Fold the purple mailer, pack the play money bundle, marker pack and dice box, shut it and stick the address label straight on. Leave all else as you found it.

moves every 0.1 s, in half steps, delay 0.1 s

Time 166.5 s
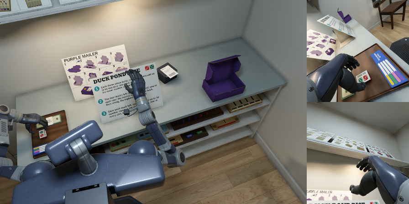C551 R458728473443525578516410540060t515509624i521584625m504584625r487585621l473587609e524803399 L324804446507599492408504462056t515488624i521418625m504418625r488418622l472415609e312766371

R459616468457478446500e542458509
R469614456459476447500e538458507
R480608447462476448500e533460507
R493598442467476452500e530462504
R501586440470476457500e527468503
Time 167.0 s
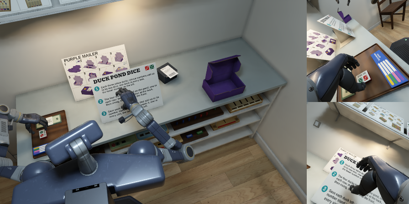C551 R447762463456576547465437569060t515509624i521584625m504584625r487585621l473587609e534792400 L324804446507599492408504462056t515488624i521418625m504418625r488418622l472415609e312766371

R508572443474478462500
R511556450478480469500
R512542459482484476500
R509530467488488482500
R506518478492492489500
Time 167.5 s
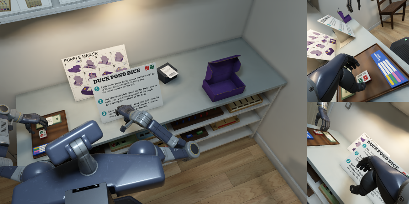C551 R450780449477594523437467571060t515509624i521584625m504584625r487585621l473587609e539785400 L324804446507599492408504462056t515488624i521418625m504418625r488418622l472415609e312767371

R503508489
R503502496
R502498499500500500500
hold
hold
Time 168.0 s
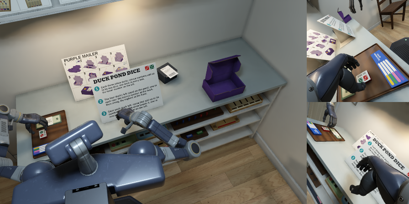C551 R451784445483597517432476569060t515509624i521584625m504584625r487585621l473587609e540784400 L324804446507599492408504462056t515488624i521418625m504418625r488418622l472415609e312767371

hold
R501500497 L503524496
L503550496500498500500
L502552499e505518497
L502540499
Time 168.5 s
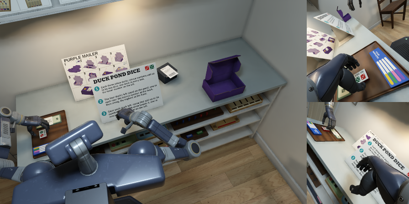C551 R451784445483597517432476569060t515509624i521584625m504584625r487585621l473587609e540784400 L324811446508599492408504461056t515488624i521418625m504418625r488418622l472415609e313770370

L501532497
L501530497
L502518499
hold
hold
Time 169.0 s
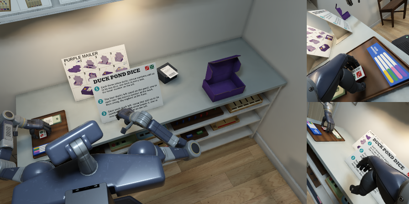C551 R451784445483597517432476569060t515509624i521584625m504584625r487585621l473587609e540784400 L324818446507599492408504461056t515489624i521418625m504418625r488418622l472415609e314773370

L501502497500500500500
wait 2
Lt500495500i500504500m500504500r500504500l500505500
Lt500487500i500512500m500512500r500512500l500513500
Li500512500m500512500r500512500l500513500
L502502499t500488500i500511500m500511500r500511500l500507500
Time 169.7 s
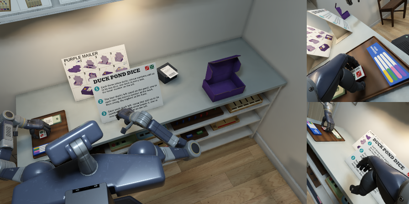C551 R451784445483597517432476569060t515509624i521584625m504584625r487585621l473587609e540784400 L324818446507599492408503461043t515484624i521426625m504426625r488426622l472424609e314772370

Lt500498500i500504500m500505500r500505500l500505500
Lt500495499i500501499m500500499r500501500
Lt501482496i500506498m500502498r500502499
Lt502472493i500511497m500505498r500503499
Lt502471492i500513497m500506498
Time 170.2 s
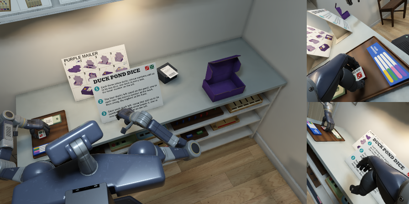C551 R451784445483597517432476569060t515509624i521584625m504584625r487585621l473587609e540784400 L324818446507599492408503461036t515481624i521430625m504430625r488431622l472431609e314772370

Lt502471492i499515496m501508498l500502500
L504500498i499516496r500504499
L504488498t501472492
L502474499m500508498
L502456499
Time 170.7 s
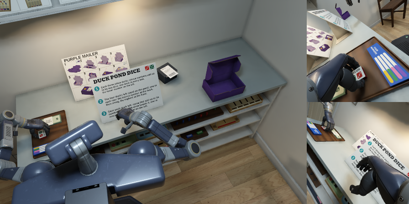C551 R451784445483597517432476569060t515509624i521584625m504584625r487585621l473587609e540784400 L324816446507599492408503461034t516480624i521430625m504430625r487431622l472433609e314772370

L503444496
L503442494
L504450491e491474496
L503470494e494482497
L503490496
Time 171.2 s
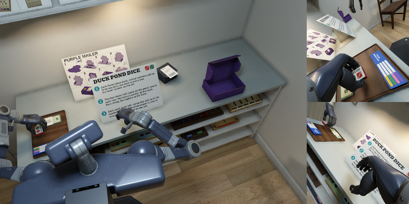C551 R451784445483597517432476569060t515509624i521584625m504584625r487585621l473587609e540784400 L325803445507599492408503461034t516480624i521430625m504430625r487431622l472433609e312767369

hold
hold
L501498497t500471492r501504499l501501500
hold
L501496497
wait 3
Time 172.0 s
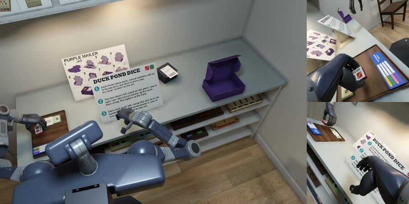C551 R451784445483597517432476569060t515509624i521584625m504584625r487585621l473587609e540784400 L325803445507599492408504461034t516480624i521430625m504430625r488431622l472433609e311766369

L507500492500484500500
L510500485500470500500t499472492
L508500482500464500500
L508500482500464500500
L510502481500464500500
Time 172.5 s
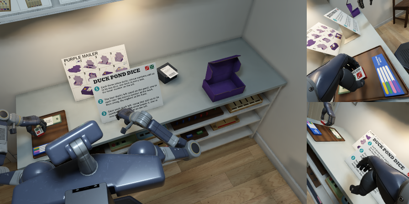C551 R451784445483597517432476569060t515509624i521584625m504584625r487585621l473587609e540784400 L326803443509599493417503445034t515480624i521430625m504430625r488431622l472433609e310770361

L511500483500464500500e499514448
L511500483500464500500
L510500481500464500500
L511502483500464500500
L511500483500466500500
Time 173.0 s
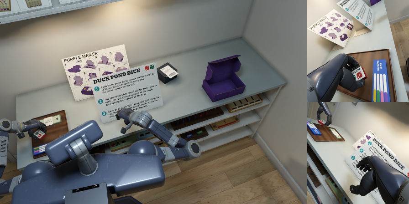C551 R451784445483597517432476569060t515509624i521584625m504584625r487585621l473587609e540784400 L329804438510599496440503420034t515480624i521430625m504430625r488431622l472433609e310775348

L511500483500466500500e505510459
L511500483500464500500e505506459
L510500481500464500500
L511500483500464500500
L511502483500464500500
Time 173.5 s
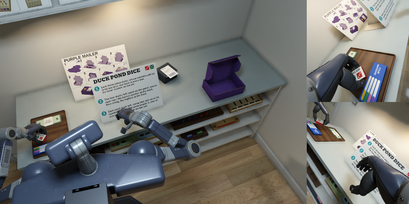C551 R451784445483597517432476569060t515509624i521584625m504584625r487585621l473587609e540784400 L332804434511599500474503404034t515480624i521430625m504430625r488431622l472433609e312778337

L511500483501464502500
L511500483500466500500
L511500483500466500500e506502481
L511502483500464500500t498472492l500501500
L511500483500464500500
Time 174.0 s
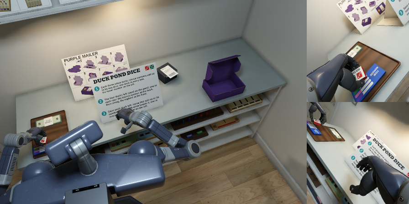C551 R451784445483597517432476569060t515509624i521584625m504584625r487585621l473587609e540784400 L334805429510599504507503400034t515480624i521430625m504430625r488431622l472433609e315780329

L510500481500464500500
L509504484500466500500
L508520489500476500500
L505538493498488501500e512518493
L503542496498494501500e512518489
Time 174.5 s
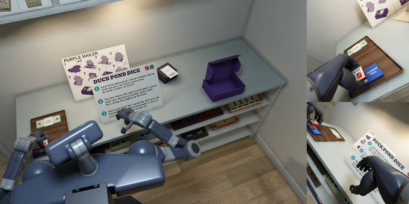C551 R451784445483597517432476569060t515509624i521584625m504584625r487585621l473587609e540784400 L337808426509599507535504406034t514480624i521431625m504430625r488430622l472433609e318784327

L501534497500498500500e513516491
L501518497
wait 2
Lt499485497i500508498m500504499r500502499
Lt500501500i500501500m500501500r500501500l501500500
Lt500501500i500498500m500498500r500499500l500498500
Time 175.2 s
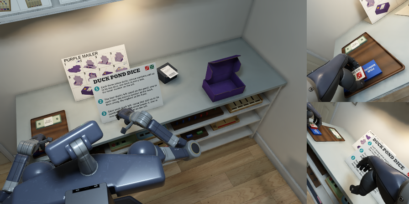C551 R451784445483597517432476569060t515509624i521584625m504584625r487585621l473587609e540784400 L337814426508599507536503407034t514480624i521431625m504430625r488430622l472433609e320787325

Lt500502500i500497500m500497500r500497500l500497500
Lt500502500i500496500m500496500r500495500l500495500
L502500499t500506500i500493500m500491500r500491500l500488500
Lt500513500i500485500m500486500r500486500l499480500
Lt500511500i500487500m500483500r500487500l501484499
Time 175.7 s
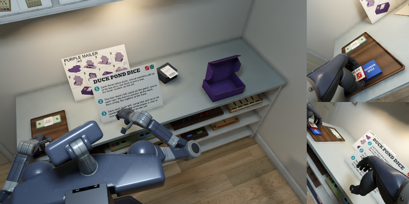C551 R451784445483597517432476569060t515509624i521584625m504584625r487585621l473587609e540784400 L337814426508599507536503407045t515485624i521425625m504425625r488424622l472426610e320787325

Lt500506500m500490500
Lm500497500
hold
hold
Lm500501500
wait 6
L500498500
L498496501
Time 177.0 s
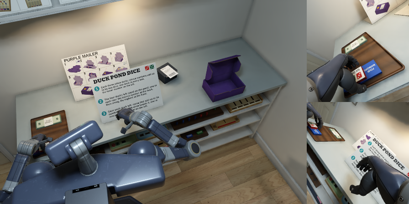C551 R451784445483597517432476569060t515509624i521584625m504584625r487585621l473587609e540784400 L337814426508599507536503407068t514495625i521412625m504412625r488412622l473413610e320788325

L498496501
L499504503
L498514505
L497514511
L494506519
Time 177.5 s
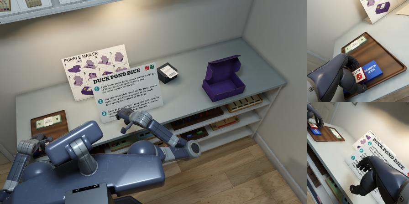C551 R451784445483597517432476569060t515509624i521584625m504584625r487585621l473587609e540784400 L336815427509599507536503407068t514495625i521412625m504412625r488412622l473413610e320788326

L492500523t501499500
L490498524
L493500516
hold
L501504497
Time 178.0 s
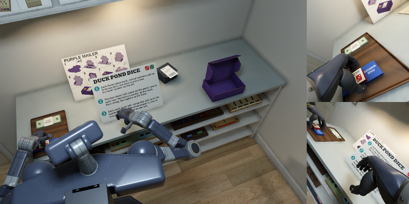C551 R451784445483597517432476569060t515509624i521584625m504584625r487585621l473587609e540784400 L334816432509599506536503407068t515495624i521412625m504412625r488412622l473413610e319788331

L502510495
L502510495
hold
hold
hold
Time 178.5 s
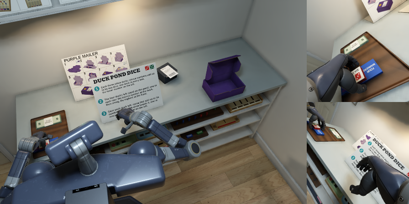C551 R451784445483597517432476569060t515509624i521584625m504584625r487585621l473587609e540784400 L334818432508599507536503407068t515495624i521412625m504412625r488412622l473413610e319789330

Lt500492500i500509500m500508500r500508500l499505499
Lt500488500i500512500m500512500r500512500l499508499
Li500512500m500512500r500512500l499508499
Lt500489500i500505500m500505500r500505500
Lt500501500i501500500m500505500r500505500l500505500
Lt500491499i500505499m500502499r500505500l500505500
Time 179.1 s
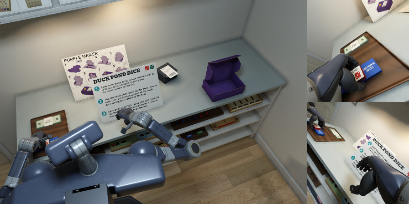C551 R451784445483597517432476569060t515509624i521584625m504584625r487585621l473587609e540784400 L334817432508599506536503407050t515488625i521424626m504424625r488424622l472422609e319789330

Lt501479497i500511498m500504499r500504500
Lt502469494i499515497m500506498r500504499
Li499513497r500505499
Lt502469493i500516497m501509498l500503500
L502488499
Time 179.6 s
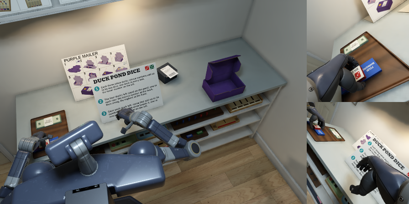C551 R451784445483597517432476569060t515509624i521584625m504584625r487585621l473587609e540784400 L334818432508599506536503407046t515486624i521425625m504425625r487426622l472426609e319789330

L502460499e484478509
L500436500t501470493i499517497e476466518
L500432504e473464526
L497448524t500472494i499516497m500508498e475468541
L490470553e478470560
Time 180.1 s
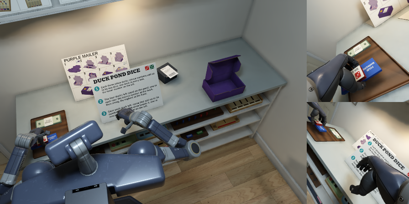C551 R451784445483597517432476569060t515509624i521584625m504584625r487585621l473587609e540784400 L334808432508599507536503407046t516486624i521425626m504426625r487426622l472429609e315783334

L489488554t500474495i500515497m500507498
L495496528t500475495i500514497
Lt500476495r501504499
hold
Li500513497
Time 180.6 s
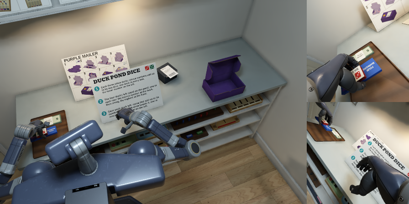C551 R451784445483597517432476569060t515509624i521584625m504584625r487585621l473587609e540784400 L332803442509599506536503407046t516486624i521425626m504426625r487427622l472429609e312779343

L497500515t499475495
L490504544t499474495i500514497
L487504564
L486504569t500473494i499514497r500504499
L486504569e501484559
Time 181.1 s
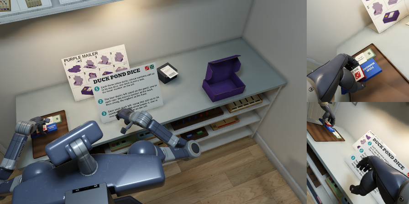C551 R451784445483597517432476569060t515509624i521584625m504584625r487585621l473587609e540784400 L330804450509599506536503407046t515486624i522426625m504426625r488426622l472429609e312778351

L486504569e502482558
L487506567503500501500e506484556
L488508566
L489516551
L495532528
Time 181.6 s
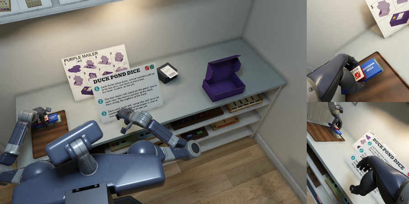C551 R451784445483597517432476569060t515509624i521584625m504584625r487585621l473587609e540784400 L326806469509599507536503407046t515486624i521425625m504426625r488426622l472429609e313774366

L498540508
R501498497 L500536500
L499524498
hold
L501500497
